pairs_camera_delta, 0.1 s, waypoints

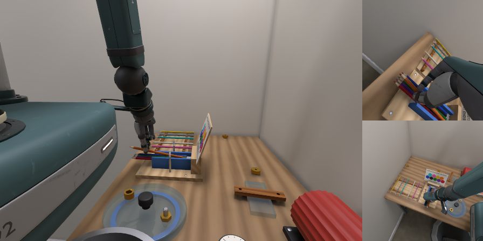R -110 88 575, 5 99 14, 11 -15 98, 0, tips 15 38 124, 16 57 125, 6 44 71. Base. Camera 1184, 0 -97 -25

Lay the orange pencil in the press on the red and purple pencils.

position x=+0 y=+9 z=+2 rotation rx=+0.2 ry=-0.5 rz=-0.4 grip=+1 thumb thumb_x=+0 thumb_y=+2 thumb_z=-1 index index_x=+0 index_y=-1 index_z=-1 middle middle_x=+0 middle_y=+0 middle_z=+0 | base forward=+0 left=+0 turn_left=+0.0
